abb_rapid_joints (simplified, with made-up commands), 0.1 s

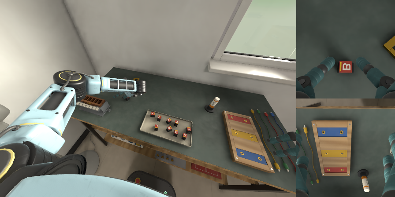R joints 33 111 -17 126 115 -94 -62, 325 -376 1052, 0 0 -100, 0 100 0, 112, tips 19 -66 131, 19 66 131, -19 66 131, -19 -66 131. L joints 85 36 -112 84 -134 91 35, 575 341 848, 29 69 -66, 92 -39 0, 112, tips 19 92 115, 19 -92 115, -19 -24 131, -19 24 132. Torso joints 664. Base. Head 17 48. Camera 128 23 1362, 64 20 -74, 30 -95 0
T_ROB_R: MoveAbsJ [33.3,110.9,-16.8,126.2,114.8,-93.7,-62.0], v10, fine, tool0;
T_ROB_R: g_MoveTo 111.7;
T_ROB_R: Set_thumb [18.6,-65.8,131.2];
T_ROB_R: Set_index [18.6,65.7,131.2];
T_ROB_R: Set_middle [-18.6,65.7,131.2];
T_ROB_R: Set_ring [-18.6,-65.7,131.2];
T_ROB_L: MoveAbsJ [85.4,36.1,-111.7,83.7,-133.8,91.2,35.0], v10, fine, tool0;
T_ROB_L: g_MoveTo 111.7;
T_ROB_L: Set_thumb [18.6,91.6,115.3];
T_ROB_L: Set_index [18.6,-92.1,115.2];
T_ROB_L: Set_middle [-18.6,-24.0,131.4];
T_ROB_L: Set_ring [-18.6,23.7,131.6];
Set_torso [663.7];
Set_base [0.0,0.0,0.0];
Set_head [17.4,48.0];

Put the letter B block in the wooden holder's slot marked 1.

T_ROB_L: MoveAbsJ [85.8,40.2,-107.9,83.3,-127.1,86.3,29.1], v200, fine, tool0;
T_ROB_L: Set_thumb [18.5,91.7,115.2];
T_ROB_L: Set_index [18.6,-91.8,115.6];
T_ROB_L: Set_middle [-18.6,-24.1,131.4];
T_ROB_L: Set_ring [-18.6,24.4,132.2];
